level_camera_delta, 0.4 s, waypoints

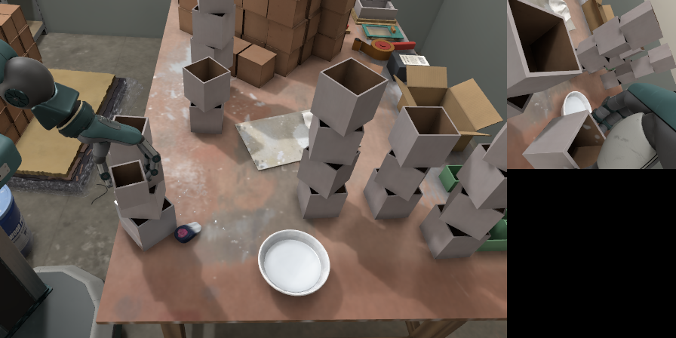R -194 565 473, 10 95 -28, 91 2 41, 54, tips 16 11 125, 22 80 125, 5 80 126. Base. Camera 1709, 6 74 67, 100 -8 0

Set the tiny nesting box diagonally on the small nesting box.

R498410527499492499485t502531494i499481497m500487497 B500500500
